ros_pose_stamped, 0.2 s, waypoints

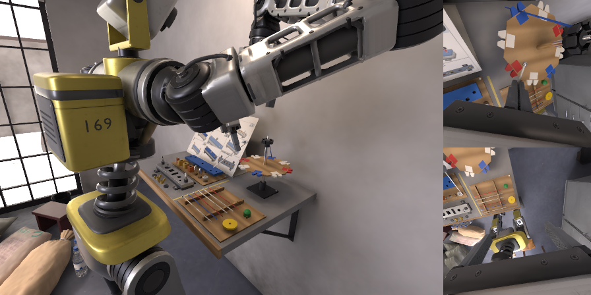R 258 -179 395, -17 3 -98, -16 -99 0, 110. L 472 23 163, -2 -42 -91, -58 -74 35, 2. Base. Camera -196 -496 454, 70 64 -32, 68 -73 3
right_pose: {position: {x: 0.2578, y: -0.1793, z: 0.3951}, orientation: {x: -0.993, y: 0.078, z: 0.088, w: 0.008}}
right_gripper: {position: 0.1100}
left_pose: {position: {x: 0.4724, y: 0.0229, z: 0.1629}, orientation: {x: 0.930, y: -0.296, z: 0.057, w: 0.209}}
left_gripper: {position: 0.0018}
base: {forward: 0.0000, left: 0.0000, turn_left: 0.000}

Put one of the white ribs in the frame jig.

right_pose: {position: {x: 0.2577, y: -0.1794, z: 0.3949}, orientation: {x: -0.993, y: 0.078, z: 0.088, w: 0.008}}
left_pose: {position: {x: 0.4911, y: 0.0181, z: 0.1780}, orientation: {x: 0.852, y: -0.471, z: 0.104, w: 0.203}}
left_gripper: {position: 0.0000}
base: {forward: -0.0002, left: 0.0000, turn_left: 0.000}
